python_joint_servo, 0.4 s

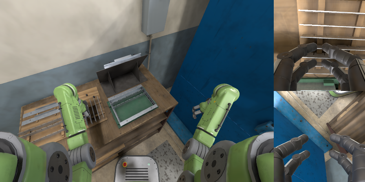R joints 35 -19 64 70 112 157 0, 384 -410 107, 0 0 -100, 22 97 0, 40, tips 18 -28 146, 18 28 147, -18 28 147, -18 -28 147. L joints 24 -29 72 69 121 147 -56, 399 350 92, 0 -1 -100, 89 46 0, 8, tips 19 12 146, 18 -12 146, -18 -12 146, -18 12 146. Torso joints 782. Base. Head 0 53. Camera 97 9 761, 60 0 -80, 0 -100 1
right.servo_j([0.614, -0.336, 1.120, 1.229, 1.962, 2.734, 0.003])
right.gripper.move(0.040)
right.move_thumb(0.018, -0.028, 0.146)
right.move_index(0.018, 0.028, 0.147)
right.move_middle(-0.018, 0.028, 0.147)
right.move_ring(-0.018, -0.028, 0.147)
left.servo_j([0.426, -0.506, 1.252, 1.209, 2.108, 2.561, -0.981])
left.gripper.move(0.008)
left.move_thumb(0.019, 0.012, 0.146)
left.move_index(0.018, -0.012, 0.146)
left.move_middle(-0.018, -0.012, 0.146)
left.move_ring(-0.018, 0.012, 0.146)
torso.move(0.782)
base.move(0.000, 0.000, 0.000)
head.move(0.000, 0.933)

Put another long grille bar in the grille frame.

left.servo_j([0.711, -0.490, 1.292, 1.130, 2.135, 2.512, -1.237])
left.move_index(0.018, -0.011, 0.147)
left.move_ring(-0.018, 0.011, 0.146)
